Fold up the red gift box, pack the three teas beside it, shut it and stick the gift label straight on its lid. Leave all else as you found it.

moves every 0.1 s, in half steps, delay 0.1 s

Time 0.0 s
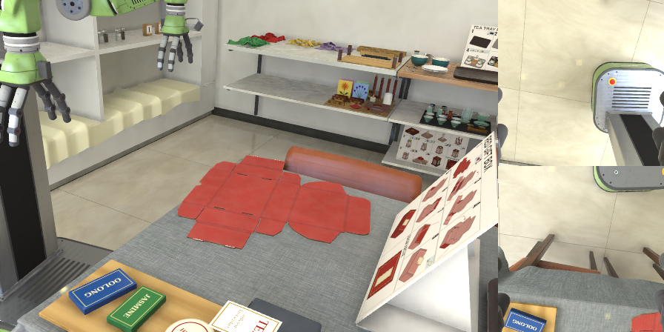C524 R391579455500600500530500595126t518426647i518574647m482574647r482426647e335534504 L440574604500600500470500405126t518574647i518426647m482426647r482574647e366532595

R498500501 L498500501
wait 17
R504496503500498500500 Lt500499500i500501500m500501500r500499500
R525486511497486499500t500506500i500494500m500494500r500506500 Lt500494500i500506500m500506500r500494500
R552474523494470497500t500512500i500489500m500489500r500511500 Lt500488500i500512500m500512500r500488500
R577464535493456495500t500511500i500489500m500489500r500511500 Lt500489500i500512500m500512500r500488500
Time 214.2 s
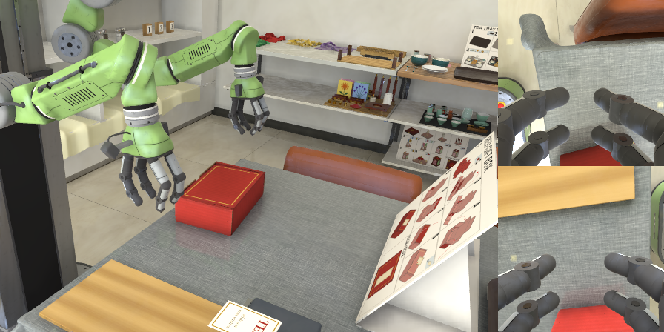C524 R457601427513599495418514555040t519472646i518528646m482528647r482472647e379565452 L503605543516598493584483448019t518518647i518482646m482482647r482517646e421571547

hold
hold
hold
R511498475497498499500t500503500i500497500m500497500r500503500
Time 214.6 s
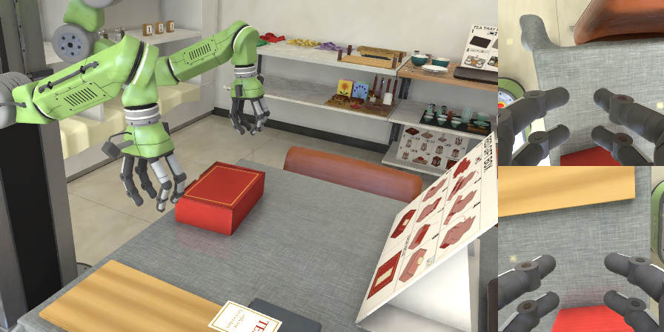C524 R457601427513599495418514555040t519472646i518528646m482528647r482472647e379565452 L503605543516598493584483448019t518518647i518482646m482482647r482517646e421571547

R527500450492498498500i500494499m500493499r500507499
R541500426493496495500t500514496i500479494m500478493r500522493
R547500412493496492500t500500501i500499500m500498500r500501500
R551498403492494491500t500499501m500504501
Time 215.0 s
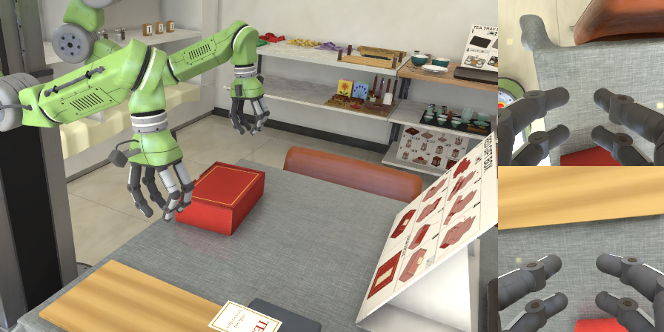C524 R464601416515598491417517552020t519480644i518516644m482515644r482485644e385565449 L503605543516598493584483448019t518518647i518482646m482482647r482517646e421571547

R553498399491494489500
R554498396492494486500
R554498396492494486500
R552498400493496488500
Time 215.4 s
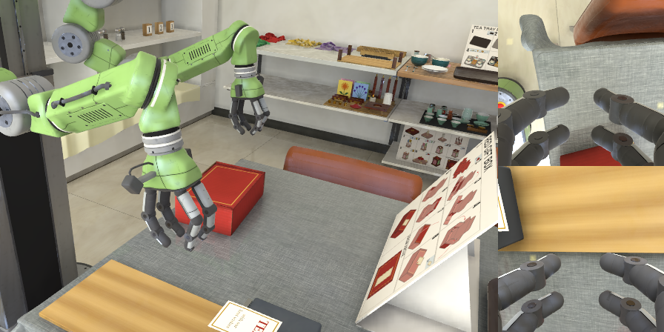C524 R476601395522597488416525548032t519476646i518524646m482523646r482476646e395563439 L503605543516598493584483448019t518518647i518482646m482482647r482517646e421571547

R548498406493496488500
R543498418493496488500
R537500431492496486500
R523514451487498477500
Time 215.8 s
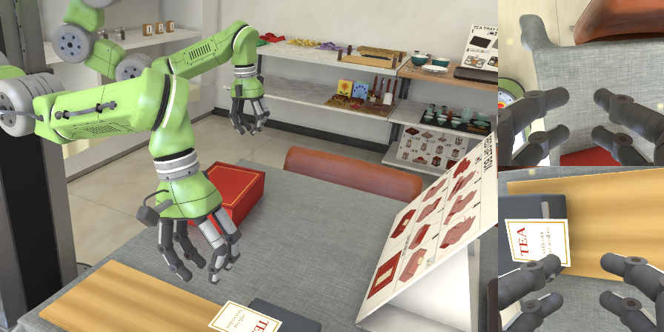C524 R486601377529595485416533544032t519476646i518524646m482524646r482476646e404558428 L503605543516598493584483448019t518518647i518482646m482482647r482517646e421571547

R511524471482498469500
R502522487486500476500
hold
hold
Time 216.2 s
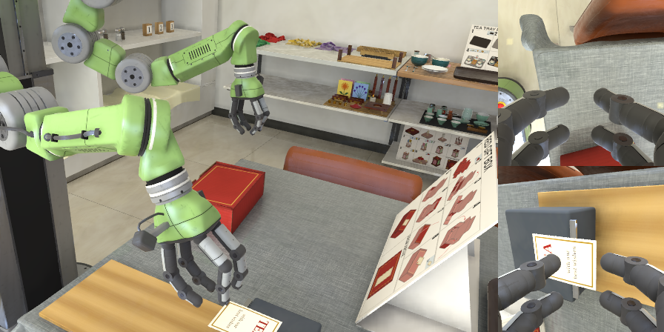C524 R489605371544587478422549540032t519476646i518524646m482524646r482476646e400565428 L503605543516598493584483448019t518518647i518482646m482482647r482517646e421571547

R498500501499500498500
hold
hold
hold
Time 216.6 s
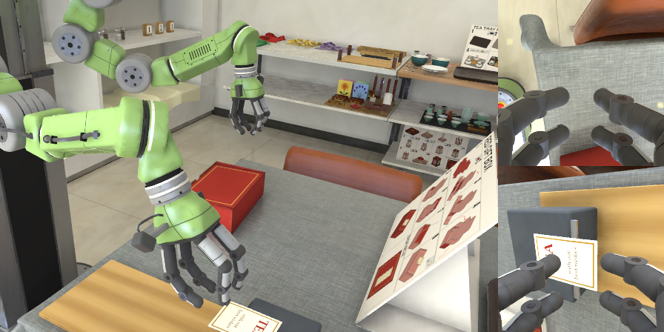C524 R489605371544587477423550540032t519476646i518524646m482524646r482476646e399566429 L503605543516598493584483448019t518518647i518482646m482482647r482517646e421571547

hold
R500514500
R503528501
R504536500
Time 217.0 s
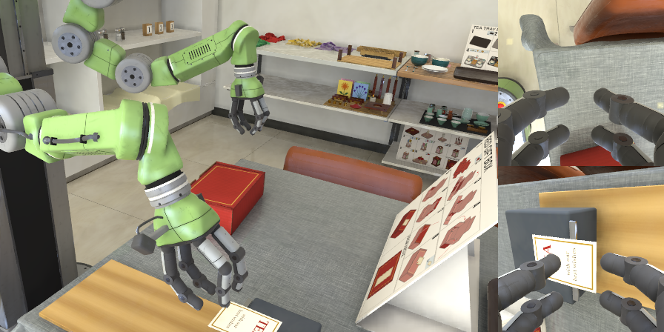C524 R489607370544587477423550540032t519476646i518524646m482524646r482476646e399566429 L503605543516598493584483448019t518518647i518482646m482482647r482517646e421571547

R506532499
R510526494
R517520490
R524510489
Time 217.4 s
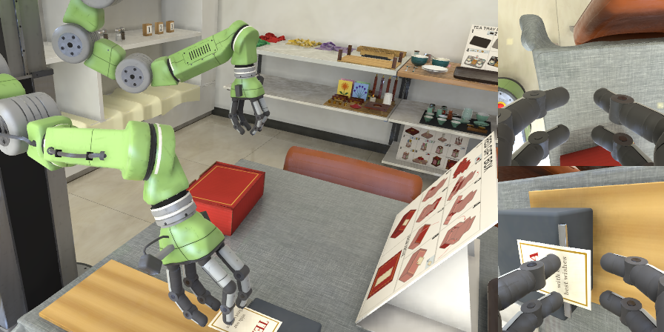C524 R492614369544587477423550540032t519476646i518524646m482524646r482476646e400567428 L503605543516598493584483448019t518518647i518482646m482482647r482517646e421571547

R522502490
R512498493
hold
hold
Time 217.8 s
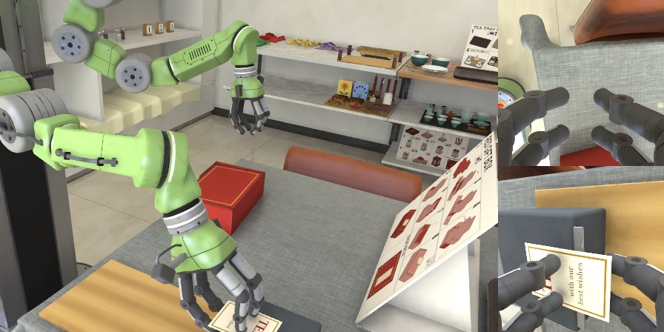C524 R496615368544587477423550540032t519476646i518524646m482524646r482476646e404565426 L503605543516598493584483448019t518518647i518482646m482482647r482517646e421571547

hold
hold
hold
R497498502t500505500i500496500m500496500r500505500
R495496503
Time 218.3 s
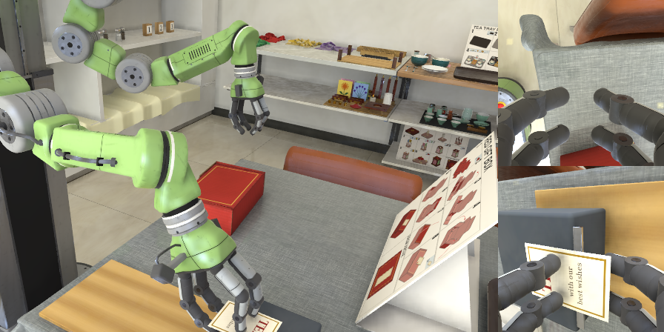C524 R496615368544587477423550540032t519476646i518524646m482524646r482476646e404565426 L503605543516598493584483448019t518518647i518482646m482482647r482517646e421571547

R493496504t500505500m500496500
R493496504t500505500i500496500m500496500r500505500
R492496502t500505500i500496500m500496500r500505500
R492494502t500505500i500496500m500496500
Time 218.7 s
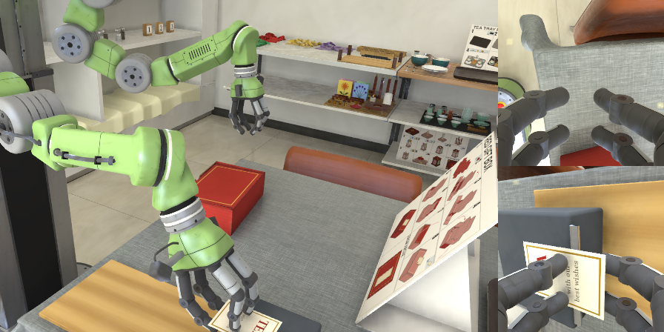C524 R495614368544587477423550540022t519482646i518520646m482520646r482481646e403565426 L503605543516598493584483448019t518518647i518482646m482482647r482517646e421571547

R493494504t500505500i500496500m500496500r500505500
R493494504t500505500i500496500m500496500r500505500
R493496504t500505500i500496500m500496500r500505500
R493496504t500505500i500496500m500496500r500505500
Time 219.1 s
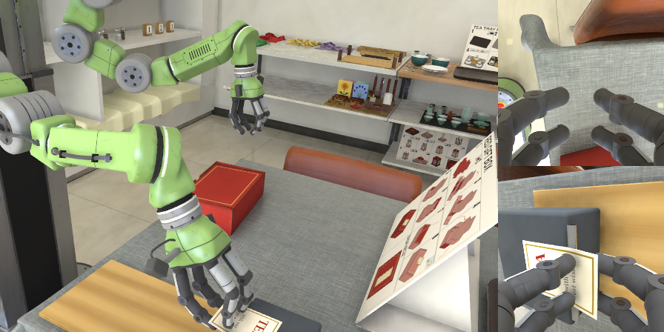C524 R493613369544587477423550539010t519489646i518515646m482514646r482487647e402566427 L503605543516598493584483448019t518518647i518482646m482482647r482517646e421571547

Rt500505500i500496500m500496500r500505500
R495498503t500499500i500496500m500495500r500505500
Rt500499500i500495500m500498500r500505500
Rt500504498i500497499m500497498r500504498
